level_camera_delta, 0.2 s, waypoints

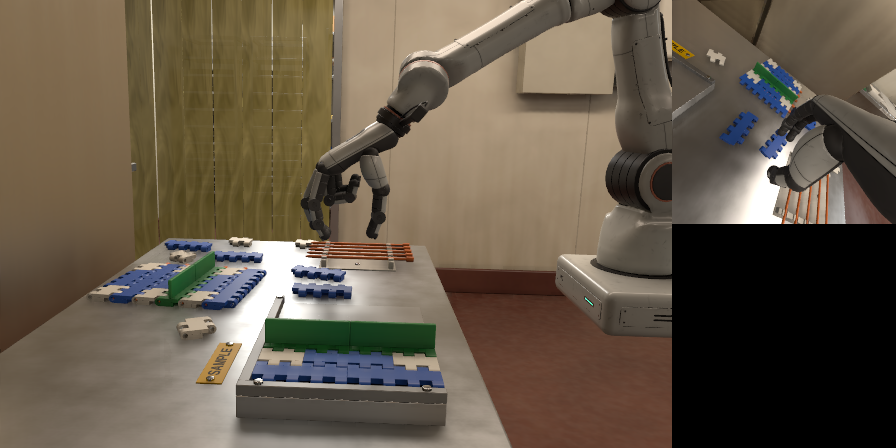R 27 219 1094, 4 100 -1, -100 4 6, 63, tips 21 25 177, 33 109 178, 9 109 178, -14 57 94, -30 55 84. Base. Camera 315, 0 19 98, 100 -2 0

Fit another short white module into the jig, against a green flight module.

R481502560502501501501t500499500i500500500m500500500r500501500l501500500 B500500500
